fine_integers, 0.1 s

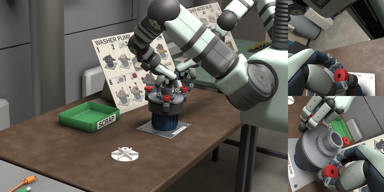R 393 -53 140, -1 0 -100, 89 46 -1, 22, tips 13 21 104, 20 57 105, 5 56 106, -8 34 53. L 393 73 141, 0 1 -100, 70 72 0, 22, tips 13 -22 104, 20 -56 105, 5 -57 105, -8 -34 54. Base. Camera -331 1405 643, 49 -81 -32, -85 -53 3
39290,-5265,14003,-16258,-26780,139,2236,1264,2139,10434,1976,5663,10544,462,5607,10553,-799,3392,5350,39277,7317,14054,-11797,-29040,-99,2215,1287,-2190,10388,2018,-5605,10486,517,-5726,10482,-818,-3385,5362,0,0,0

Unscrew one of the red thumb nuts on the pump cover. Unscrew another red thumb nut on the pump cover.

39250,-5312,13998,-9782,-29766,178,736,1372,3507,10068,1914,4957,10374,497,4908,10292,-800,3386,5224,39204,7240,14119,-4760,-30990,-38,715,1367,-2968,10196,1914,-5233,10396,509,-5084,10306,-819,-3382,5200,-11,9,-1
